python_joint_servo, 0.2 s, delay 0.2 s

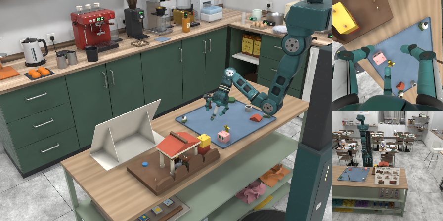R joints -11 7 115 41 -114 80, 429 135 196, 34 7 -94, 54 -83 13, 70, tips 0 -43 152, 38 22 153, -38 22 152. Torso joints 835. Base. Camera -636 1324 1111, 68 -54 -49, -64 -77 -4
arm.servo_j([-0.191, 0.115, 2.010, 0.710, -1.984, 1.391])
arm.gripper.move(0.070)
arm.move_thumb(0.000, -0.043, 0.152)
arm.move_index(0.038, 0.022, 0.153)
arm.move_middle(-0.038, 0.022, 0.152)
torso.move(0.835)
base.move(0.000, 0.000, 0.000)

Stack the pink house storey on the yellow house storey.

arm.servo_j([-0.098, 0.031, 1.969, 0.689, -1.873, 1.829])
arm.gripper.move(0.071)
arm.move_thumb(0.000, -0.044, 0.152)
